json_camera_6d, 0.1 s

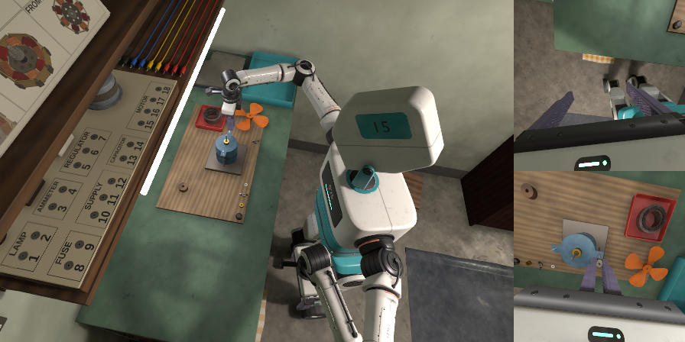R -113 -200 1406, -5 54 84, 17 -83 54, 14. L 127 353 1000, -6 54 84, -9 -84 53, 128. Base. Camera 2103, 6 -54 -84
{"right": {"position": [-0.113, -0.200, 1.406], "rotation": [-0.985, -0.169, 0.044, 0.165, -0.826, 0.538], "gripper": 0.014}, "left": {"position": [0.127, 0.353, 1.000], "rotation": [-0.994, 0.046, -0.102, -0.094, -0.842, 0.531], "gripper": 0.128}, "base": [0.000, 0.000, 0.000]}

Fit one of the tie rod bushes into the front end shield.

{"right": {"position": [-0.121, -0.198, 1.410], "rotation": [-0.984, -0.173, 0.038, 0.166, -0.827, 0.538], "gripper": 0.000}, "left": {"position": [0.128, 0.353, 1.000], "rotation": [-0.994, 0.046, -0.102, -0.094, -0.842, 0.531], "gripper": 0.128}, "base": [0.000, 0.000, 0.000]}
